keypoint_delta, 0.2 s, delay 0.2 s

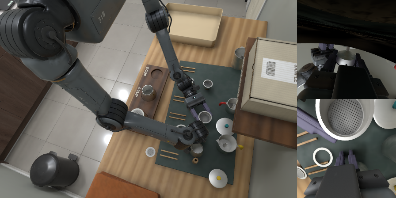R 120 946 245, 7 99 16, 92 0 -39, 16. L 166 891 323, 39 8 -92, 92 0 39, 56. Base. Camera 970, -12 89 44, 99 13 0

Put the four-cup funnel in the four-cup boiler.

R498510503496499506504500503 L503492495487495493502494503 B500500500
